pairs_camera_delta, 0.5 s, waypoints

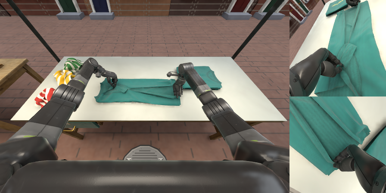R 248 -5 745, 9 97 22, -10 -21 97, 0, tips 15 38 126, 23 53 126, 5 52 126, -12 47 122, -27 49 109. L -250 -94 788, 0 70 71, -87 35 -35, 0, tips 14 -37 125, 22 -52 126, 2 -50 126, -13 -47 122, -28 -49 109. Base. Head 0 54. Camera 1434, 0 -58 -82

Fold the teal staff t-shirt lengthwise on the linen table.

R: position x=-1 y=+0 z=+0 thumb thumb_x=+3 thumb_y=+38 thumb_z=-18 index index_x=-4 index_y=-21 index_z=-9 middle middle_x=+0 middle_y=-10 middle_z=-5 ring ring_x=+0 ring_y=+0 ring_z=+0 little little_x=+0 little_y=+0 little_z=+0 | L: position x=-2 y=+14 z=-54 rotation rx=+5.8 ry=+0.7 rz=+0.8 grip=+1 thumb thumb_x=+5 thumb_y=-33 thumb_z=-16 index index_x=-3 index_y=+20 index_z=-10 middle middle_x=+3 middle_y=+10 middle_z=-6 ring ring_x=+0 ring_y=+0 ring_z=+0 little little_x=+0 little_y=-1 little_z=+0 | base forward=+0 left=+0 turn_left=+0.0 | head pan=-0.1 tilt=+0.0
